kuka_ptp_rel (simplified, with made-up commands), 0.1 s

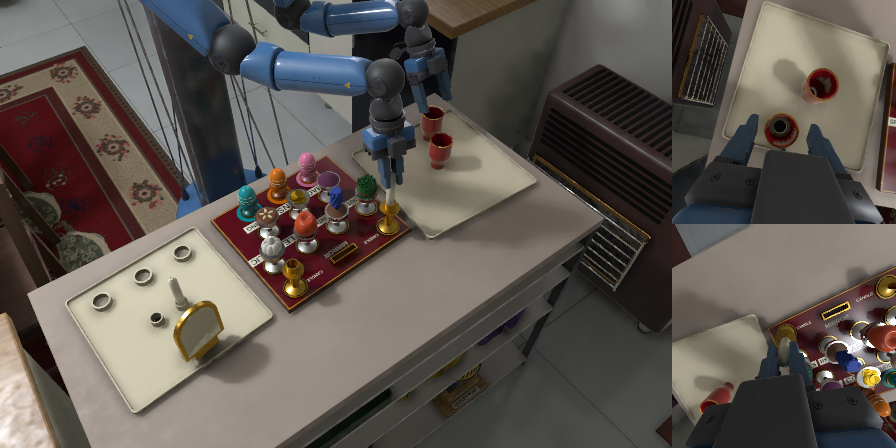R joints -31 42 55 -9 -88 45, 636 75 175, 22 -5 -97, -26 -97 -1, 17. L joints 30 -4 111 14 -82 -29, 467 378 124, 47 0 -88, -1 -100 0, 70. Torso joints 716. Base. Camera 1229 -520 1029, -51 38 -77, 62 78 -2

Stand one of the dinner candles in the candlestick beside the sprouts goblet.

R: PTP_REL {A1 -0.02, A2 0.02, A3 -0.85, A4 -0.01, A5 0.81, A6 0.15}
R: GRIP(9.2)
